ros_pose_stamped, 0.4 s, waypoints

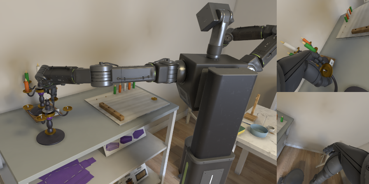R 483 -300 1184, 0 0 -100, 100 0 0, 81, tips 13 -10 103, 18 89 104, 3 90 105, -11 90 102, -24 88 86. L 283 746 1001, 3 1 -100, -100 0 -3, 39, tips 14 -12 105, 20 -64 106, 5 -63 105, -8 -36 47, -18 -35 43. Base. Camera -803 594 1543, 87 -25 -42, -24 -97 9
right_pose: {position: {x: 0.4826, y: -0.2997, z: 1.1841}, orientation: {x: -0.707, y: -0.707, z: 0.001, w: 0.001}}
right_gripper: {position: 0.0806}
right_thumb: {thumb_x: 0.0125, thumb_y: -0.0104, thumb_z: 0.1033}
right_index: {index_x: 0.0177, index_y: 0.0890, index_z: 0.1043}
right_middle: {middle_x: 0.0033, middle_y: 0.0896, middle_z: 0.1053}
right_ring: {ring_x: -0.0105, ring_y: 0.0899, ring_z: 0.1022}
right_little: {little_x: -0.0237, little_y: 0.0878, little_z: 0.0858}
left_pose: {position: {x: 0.2835, y: 0.7459, z: 1.0005}, orientation: {x: -0.706, y: 0.708, z: -0.006, w: 0.012}}
left_gripper: {position: 0.0395}
left_thumb: {thumb_x: 0.0137, thumb_y: -0.0117, thumb_z: 0.1047}
left_index: {index_x: 0.0204, index_y: -0.0642, index_z: 0.1055}
left_middle: {middle_x: 0.0049, middle_y: -0.0633, middle_z: 0.1054}
left_ring: {ring_x: -0.0081, ring_y: -0.0357, ring_z: 0.0472}
left_little: {little_x: -0.0183, little_y: -0.0350, little_z: 0.0428}
base: {forward: 0.0000, left: 0.0000, turn_left: 0.000}

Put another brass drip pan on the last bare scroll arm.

right_pose: {position: {x: 0.4824, y: -0.2996, z: 1.1842}, orientation: {x: -0.707, y: -0.707, z: 0.000, w: 0.001}}
left_pose: {position: {x: 0.2838, y: 0.7448, z: 1.0152}, orientation: {x: -0.706, y: 0.709, z: -0.005, w: 0.012}}
left_gripper: {position: 0.0438}
left_thumb: {thumb_x: 0.0146, thumb_y: -0.0100, thumb_z: 0.1048}
left_index: {index_x: 0.0206, index_y: -0.0666, index_z: 0.1055}
left_middle: {middle_x: 0.0049, middle_y: -0.0658, middle_z: 0.1057}
left_ring: {ring_x: -0.0082, ring_y: -0.0354, ring_z: 0.0474}
left_little: {little_x: -0.0180, little_y: -0.0350, little_z: 0.0428}
